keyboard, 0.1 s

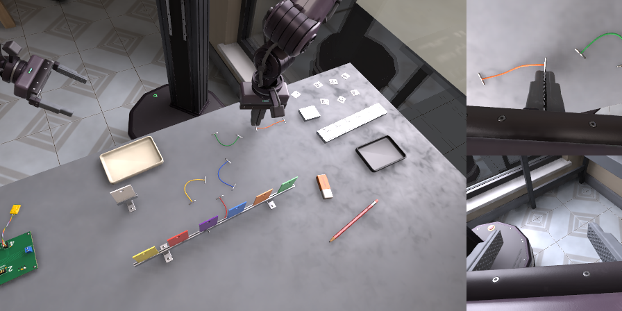R -377 603 525, 85 52 -3, -3 -1 -100, 110. L 114 580 455, -2 100 1, -99 -2 -10, 1. Camera 1410, 8 86 51, 100 -9 0

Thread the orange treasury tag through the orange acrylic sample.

L> a1 r20 s6 k1 q2 j2 z2
